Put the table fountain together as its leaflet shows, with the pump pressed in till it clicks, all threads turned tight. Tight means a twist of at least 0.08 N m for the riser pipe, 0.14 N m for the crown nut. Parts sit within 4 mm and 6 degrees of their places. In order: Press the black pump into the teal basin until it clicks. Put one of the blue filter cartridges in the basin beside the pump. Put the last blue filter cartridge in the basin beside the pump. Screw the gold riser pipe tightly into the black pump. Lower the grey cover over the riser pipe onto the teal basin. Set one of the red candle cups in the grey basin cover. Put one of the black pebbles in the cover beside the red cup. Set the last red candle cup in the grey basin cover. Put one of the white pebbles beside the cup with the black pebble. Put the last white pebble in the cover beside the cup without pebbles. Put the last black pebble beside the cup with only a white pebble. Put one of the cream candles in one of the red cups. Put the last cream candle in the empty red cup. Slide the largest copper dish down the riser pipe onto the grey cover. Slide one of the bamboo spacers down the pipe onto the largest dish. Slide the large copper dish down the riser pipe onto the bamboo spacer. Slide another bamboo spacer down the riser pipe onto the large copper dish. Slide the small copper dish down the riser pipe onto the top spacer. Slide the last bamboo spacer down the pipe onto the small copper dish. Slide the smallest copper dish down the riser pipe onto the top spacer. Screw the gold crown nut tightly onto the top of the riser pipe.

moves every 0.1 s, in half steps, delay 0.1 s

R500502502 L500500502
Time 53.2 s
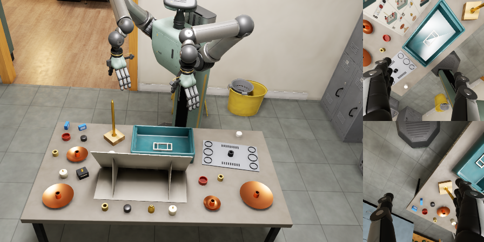C539 R439736613500600501567500426126t500425645i523574647m500574647r477574647e426652687 L524718558500600500433500575126t500576645i523426647m500426647r477426647e585642605

hold
L502502504500496502500
R500500504 L504502504502492504500
L506504503503488506500
L507504505505484508500
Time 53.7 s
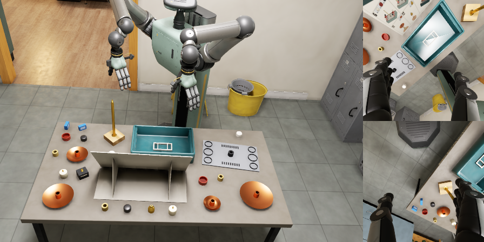C539 R438736613500600501567500426126t500425645i523574647m500574647r477574647e426652687 L525718558497600502428496570126t500576645i523426647m500426647r477426647e588644605

L509506505507480509500
L509508507509476511500
L509508507509472511500
L507510509513468513500e535530493
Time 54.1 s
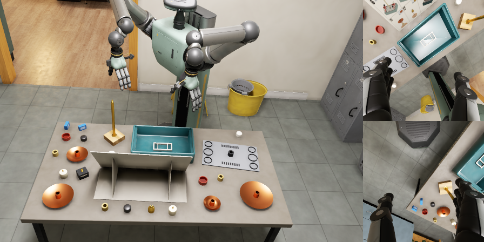C539 R439736613500600501567500426126t500425645i523574647m500574647r477574647e426652687 L526720559489599507419487557126t500576645i523426647m500426647r477426647e595650603

L505512512515464515500
L503514514519462514500
L499516514523460514500
L496518516528458515500
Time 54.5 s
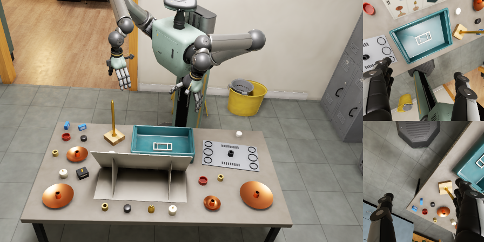C539 R439736613500600501567500426126t500425645i523574647m500574647r477574647e426652687 L526723562473595517408470524126t500576645i523426647m500426647r477426647e604660600

L490518519530458515500
L484520524533458513500e534572475
L478520526537460511500
L472520527541462508500
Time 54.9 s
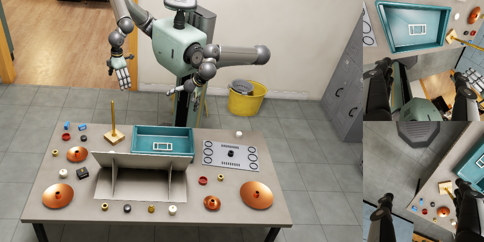C539 R439736613500600501567500426126t500425645i523574647m500574647r477574647e426652687 L523726566459587528409460490126t500576645i523426647m500426647r477426647e611676594

R500502502 L468522527543464504500
L466526527540468500500e503580464
L464528527538472498500e494582462
L464530523534476495500e486572463
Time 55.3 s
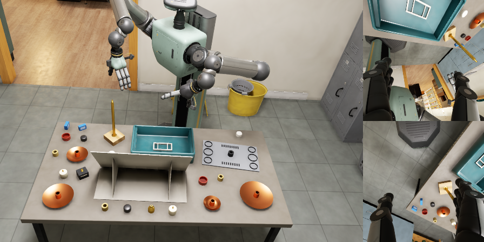C539 R439736613500600501567500426126t500425645i523574647m500574647r477574647e426653687 L515732572449575542416467457126t500576645i523426647m500426647r477426647e612693586

L464534521529480491500e481560466
L464538521525482488500e479550468
L462538524521484486500e473544468
L460538524519486484500e467538465
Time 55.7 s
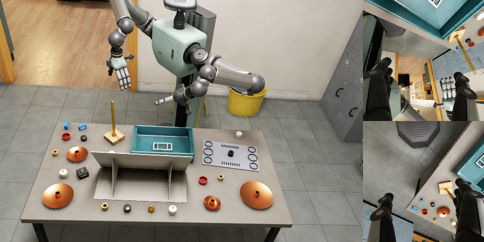C539 R439736613500600501567500426126t500425645i523574647m500574647r477574647e426652687 L507739577449571549421484440126t500576645i523426647m500426647r477426647e608705579

L460536524516488482500e463532465
L460534526512490481500e459526468
L460534528510490479500e457518470
L460530528506490477500e455506470
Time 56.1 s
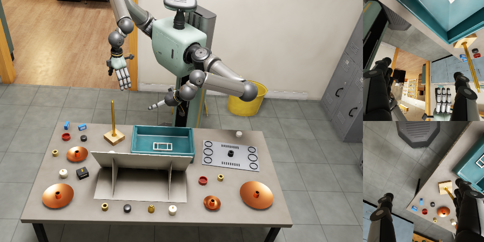C539 R438736613500600501567500426126t500425645i523574647m500574647r477574647e426652687 L499747582455572553425502433126t500576645i523426647m500426647r477426647e599710572

L462528528504490476500e451498468
L468526525502490476500e453492472
L472524523498490476500e455484474
L476522518494488474500e450476479
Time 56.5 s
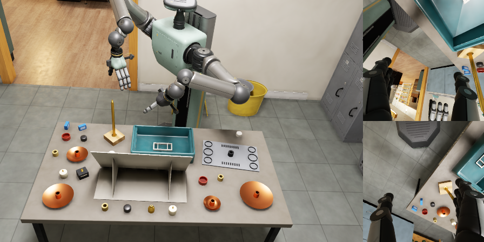C539 R439736613500600501567500426126t500425645i523574647m500574647r477574647e426652687 L491753587465579551432517428126t500576645i523426647m500426647r477426647e588709566

L481522514492486475500e454472482
L485520509490486475500e456468484
L490518505488486475500e457460488
L494516499486486477500e459460492
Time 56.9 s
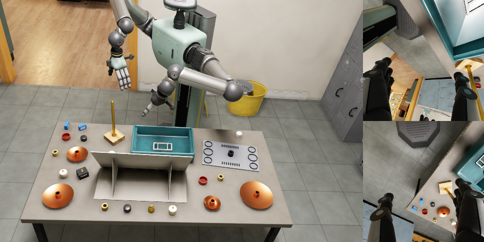C539 R438736613500600501567500426126t500425645i523574647m500574647r477574647e426652687 L488758588478589541446523419126t500576645i523426647m500426647r477426647e579702562

L497512494484484479500e467460495
L503512490484482479500e472456499
L507508485482482482500e474456502
L506506483480484484500e476454504
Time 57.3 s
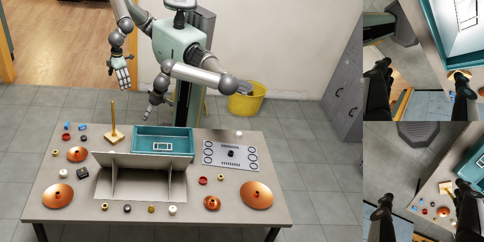C539 R439736613500600501567500426126t500425645i523574647m500574647r477574647e426652687 L489760585486595529458521412126t500576645i523426647m500426647r477426647e572692562

L508504481483484486500e481454508
L510502479483482486500e483458508
L514500479483482488500e485462509
L512498479483484490500e489466509
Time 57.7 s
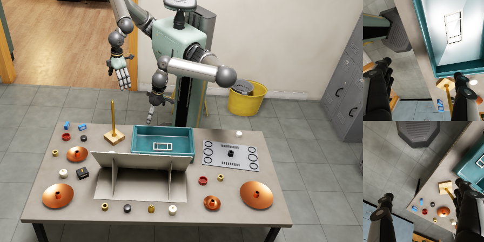C539 R438736613500600501567500426126t500425645i523574647m500574647r477574647e426652687 L491760580494599515472513405126t500576645i523426647m500426647r477426647e569684564

L512498479485486491500e491468511
L512498481487488493500e493470511
L510496483487490495500e495476509
L509496487489492495500e495480507
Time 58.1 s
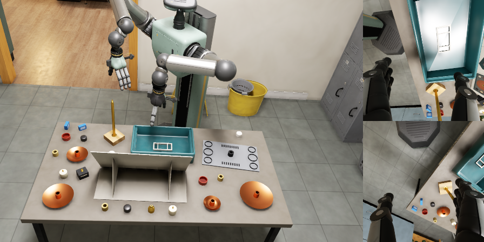C539 R439736613500600501567500426126t500425645i523574647m500574647r477574647e426652687 L494759575498600504482503402126t500576645i523426647m500426647r477426647e568678566

L507496491493492495500e495482507
L505498493494494497500e497484506
L504500498
L502500500
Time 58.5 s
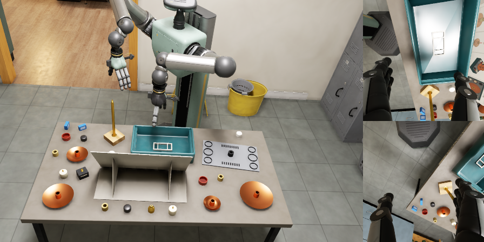C539 R439736613500600501567500426126t500425645i523574647m500574647r477574647e426652687 L495759573500600500486500401126t500576645i523426647m500426647r477426647e567675567

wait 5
L500502504
hold
hold
L500500504
B505499500
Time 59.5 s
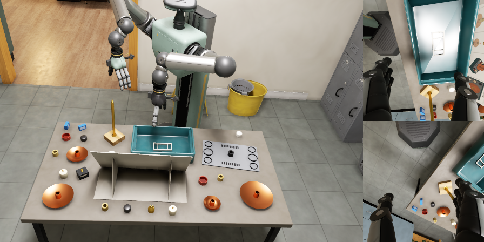C539 R438736613500600501567500426126t500425645i523574647m500574647r477574647e426652687 L495759573500600500485500401126t500576645i523426647m500426647r477426647e567675567

B514498500
L498502500 B525497500
B536496500
B544496500
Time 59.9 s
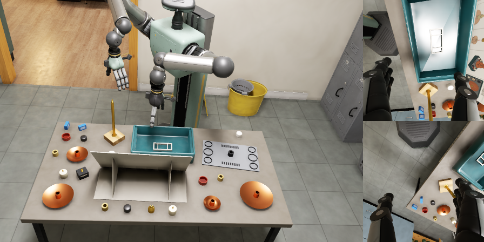C539 R433736609500600501567500426126t500425645i523574647m500574647r477574647e418652681 L489758569500600500485500401126t500576645i523426647m500426647r477426647e559675561

B549495500
B551494501
B551494501
B547495500
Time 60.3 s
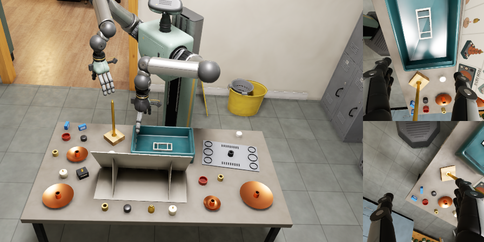C539 R415736596500600501567500426126t500425645i523574647m500574647r477574647e400652668 L471759556500600500486500401126t500576645i523426647m500426647r477426647e541675549

B542496500
B534496500
B524497500
B513499500
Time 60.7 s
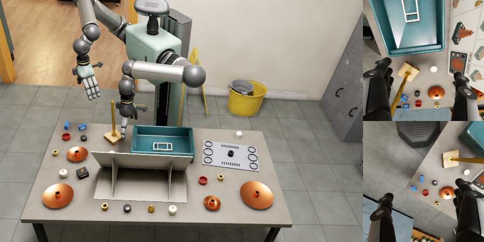C539 R401736586500600501567500426126t500425645i523574647m500574647r477574647e387652660 L457759546500600500486500401126t500576645i523426647m500426647r477426647e529675540

hold
hold
hold
hold
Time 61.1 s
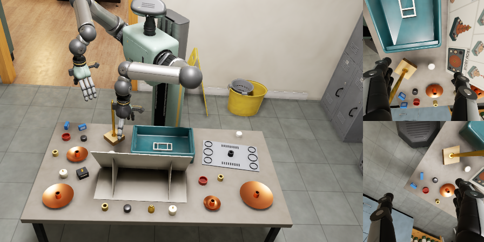C539 R400736585500600501567500426126t500425645i523574647m500574647r477574647e387652659 L457758545500600500486500401126t500576645i523426647m500426647r477426647e529675539

L500502498
L505496486t500496500i500504500m500504500r500504500e507492505
L501492470t500493500i500508500m500508500r500508500e503482510
L464500457t500490500i500510500m500510500r500510500e462478503
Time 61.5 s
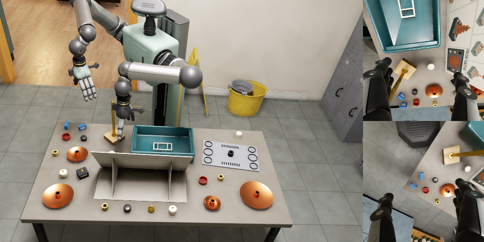C539 R400736585500600501567500426126t500425645i523574647m500574647r477574647e387653659 L457758543500600500486500401126t500573645i523429647m500429647r477429647e529673540

L419514453t500489500i500510500m500510500r500510500e415480496
R498502502 L391524456500498500500t500491500i500510500m500510500r500510500e387486494
L382526459500490500500t500493500i500510500m500510500r500510500e377496499
L382526457500464502500t500494500i500511500m500511500r500511500e378512501
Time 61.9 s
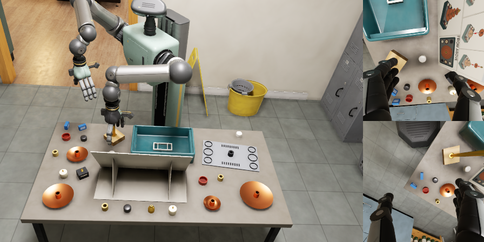C539 R400736585500600501567500426126t500425645i523574647m500574647r477574647e387652659 L439761532501600501487501401103t500562646i523442647m500442647r477442647e507670540

L387530450498438502500t500494500i500504500m500504500r500504500e382528503
L404538437498424500500t500493500i500504500m500504500r500504500e392540504
L421546423500416500500t500496500i500500499m500500499r500500499e402552505
L452548416500422502500t500496500i500505500m500505500r500505500e428556501
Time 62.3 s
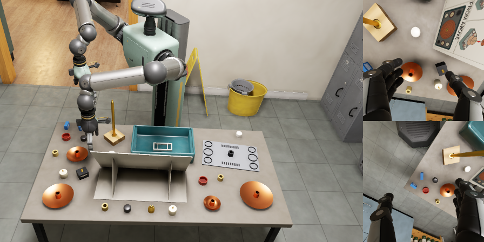C539 R400736585500600501567500426126t500425645i523574647m500574647r477574647e387652659 L417768519501600501532500405089t500555646i523449647m500449647r477449647e483678541

L480548417498434502500t500502499i500501500m500501500r500501500
L496546438498454502500t500499499i500501500m500501500r500501500
L501540464498474500500t500497500i500502500m500502500r500502500
L501524484498488500500t500484500i500508500m500508500r500508500
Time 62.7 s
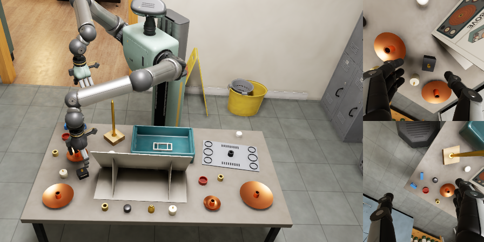C539 R400736585500600501567500426126t500425645i523574647m500574647r477574647e387652659 L413779503501600501569500428085t500554645i523451647m500451647r477451647e475688540

Lt500498500i500499500m500499500r500499500
Lt500500499i500498500m500498500r500498500
hold
L500500502500496500500t500502500
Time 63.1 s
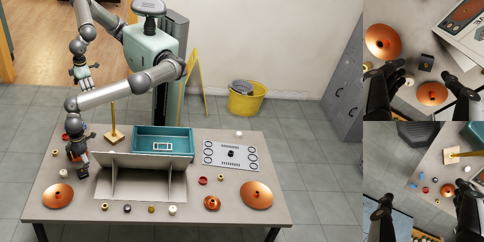C539 R400736585500600501567500426126t500425645i523574647m500574647r477574647e387652659 L412780503500600500570500429080t500550645i523452647m500452647r477452647e475689540

L492496501500474500500t500501500
L484492499500448500500
L480492498500428500500
L482496498500418500500
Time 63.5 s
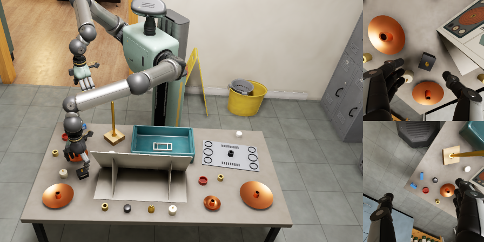C539 R400736585500600501567500426126t500425645i523574647m500574647r477574647e387652659 L410779502500600500586500450081t500550645i523452647m500452647r477452647e471691541

L490502497500414500500e477512508
L500504496500414498500e492506505
L512504497500416500500e508500495
L520504498500418500500e519496490
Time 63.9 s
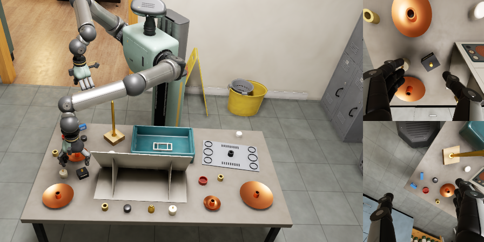C539 R400736585500600501567500426126t500425645i523574647m500574647r477574647e387652659 L408779501500600500599500511081t500550645i523452647m500452647r477452647e470693542

L524508498500428500500e523498488
L522512500500446500500
L514510501500470500500
hold
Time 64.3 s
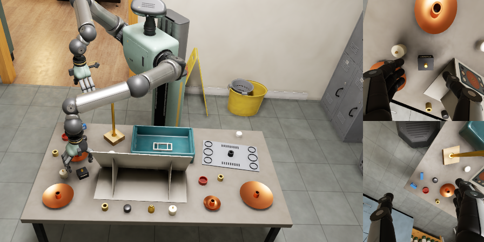C539 R400736585500600501567500426126t500425645i523574647m500574647r477574647e387652659 L413781500500600500583500555081t500550645i523452647m500452647r477452647e474693539

L500500504500498500500
hold
hold
hold
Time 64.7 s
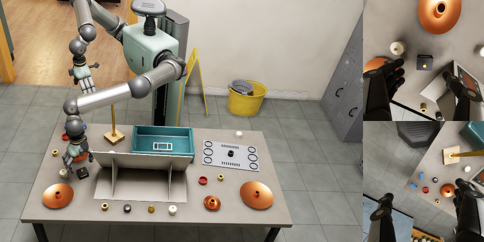C539 R400736585500600501567500426126t500425645i523574647m500574647r477574647e387652659 L413781501500600500582500557081t500550645i523452647m500452647r477452647e475693539

hold
L502524502t500496500i500504500m500504500r500504500
L502548502t500493500i500507500m500507500r500507500
L502554502t500489500i500510500m500510500r500510500
L502544502t500490500i500511500m500511500r500511500
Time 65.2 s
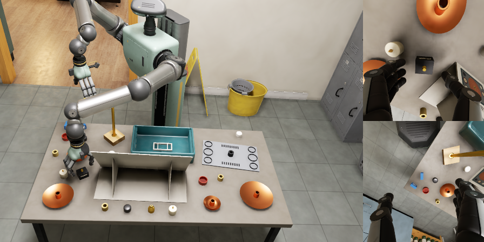C539 R400736585500600501567500426126t500425645i523574647m500574647r477574647e387652659 L413789501500600500582500557070t500545645i523458647m500458647r477458647e474697538

L502536502t500492500i500512500m500512500r500512500
L500528502t500493500i500512500m500512500r500512500
L500520502t500491500i500506500m500505500r500505500
L500512504t500490500i500505500m500505500r500505500
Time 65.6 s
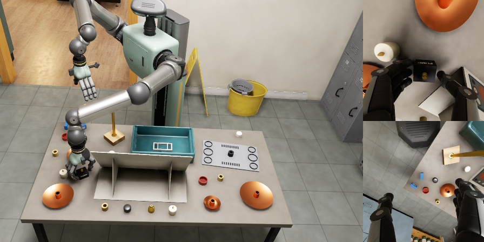C539 R400736585500600501567500426126t500425645i523574647m500574647r477574647e387652659 L413795501500600500582500557048t500536645i523470647m500470647r477470647e474701538

L500506504t500497500i500502500m500502500r500502500
Lt500489497i500508498m500508498r500508498
Lt500478493i500513497m500513497r500513497
Lt500471489i500517496m500517496r500516496
